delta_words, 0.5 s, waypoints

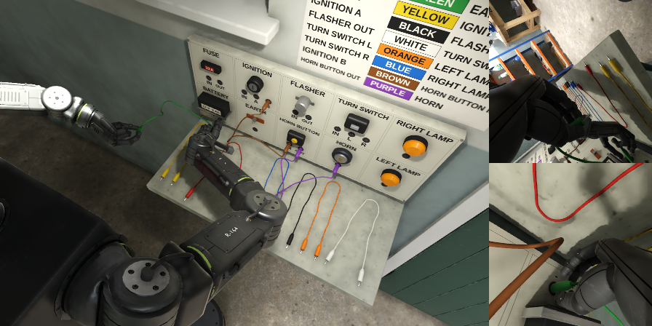R -88 794 668, 31 -5 95, -28 95 14, 19, tips 13 24 104, 21 55 105, 5 56 105, -9 35 52, -18 33 49. L -311 708 558, 81 39 43, -33 -30 90, 7, tips 13 -28 105, 19 -47 105, 6 -48 106, -9 -36 47, -18 -35 43. Base. Camera 868, -1 84 54, 100 1 0

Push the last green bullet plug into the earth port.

R left 36 up 27 near 67 tipnear 5 cw 3 tipleft 10 open 3t500498500i498501500m500501500r500499504l500500501 L right 4 up 1 near 3 close 7t501487496i499507498m499507497r500501500l500500500
